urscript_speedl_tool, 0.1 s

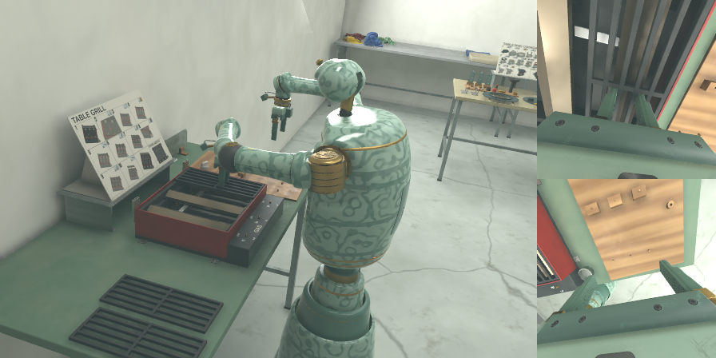R 107 684 1946, -1 100 0, 32 0 95, 110. L -91 810 1695, -2 100 0, 31 0 95, 32. Base. Camera 925, 4 42 91, 100 -10 0

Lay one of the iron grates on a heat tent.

speedl(in_tool([0.000, 0.000, 0.000, 0.00, 0.00, 0.00]), a=5) # right
rq_move(0) # right
speedl(in_tool([0.002, 0.000, 0.017, 0.02, -0.02, 0.00]), a=5) # left
rq_move(255) # left
set_base([0.000, 0.000, 0.00])
